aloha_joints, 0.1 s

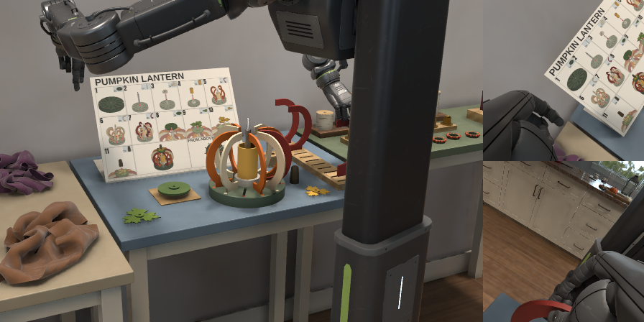R joints 79 55 -129 120 95 -71 -101, 216 -264 981, -7 -25 -96, -97 26 1, 2, tips 12 30 104, 20 44 105, 6 45 105, -8 34 50, -18 34 44. L joints 43 57 -40 85 79 -60 -21, 574 334 1111, 0 0 -100, -82 57 0, 45, tips 13 0 104, 13 -79 105, 6 -37 62, -8 -34 55, -18 -32 50. Torso joints 930. Base. Camera -823 1020 1472, 71 -61 -35, -65 -76 1
[0.756, 0.994, -0.704, 1.490, 1.372, -1.052, -0.369, 0.56, 0.013, 0.000, 0.104, 0.013, -0.079, 0.105, 0.006, -0.037, 0.062, -0.008, -0.034, 0.055, -0.018, -0.032, 0.050, 1.373, 0.960, -2.259, 2.087, 1.662, -1.246, -1.758, 0.02, 0.012, 0.030, 0.104, 0.020, 0.044, 0.105, 0.006, 0.045, 0.105, -0.008, 0.034, 0.050, -0.018, 0.034, 0.044, 0.930, 0.000, 0.000, 0.000]

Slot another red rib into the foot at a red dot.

[0.755, 0.994, -0.704, 1.490, 1.372, -1.051, -0.369, 0.57, 0.013, 0.000, 0.104, 0.013, -0.079, 0.105, 0.006, -0.037, 0.063, -0.008, -0.034, 0.055, -0.017, -0.032, 0.049, 1.373, 0.957, -2.258, 2.087, 1.664, -1.246, -1.756, 0.00, 0.014, 0.040, 0.101, 0.019, 0.040, 0.103, 0.005, 0.040, 0.103, -0.008, 0.035, 0.049, -0.018, 0.035, 0.043, 0.930, 0.000, 0.000, 0.000]
